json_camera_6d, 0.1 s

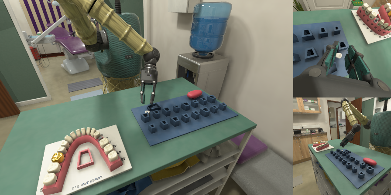R 3 13 700, -9 98 -15, -99 -7 14, 29. Base. Camera 478, -2 -84 -54
{"arm": {"position": [0.003, 0.013, 0.700], "rotation": [-0.126, -0.160, -0.979, -0.988, -0.071, 0.139], "gripper": 0.029}, "base": [0.000, 0.000, 0.000]}

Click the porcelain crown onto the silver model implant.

{"arm": {"position": [0.004, 0.022, 0.706], "rotation": [-0.121, -0.153, -0.981, -0.990, -0.059, 0.132], "gripper": 0.029}, "base": [0.000, 0.000, 0.000]}
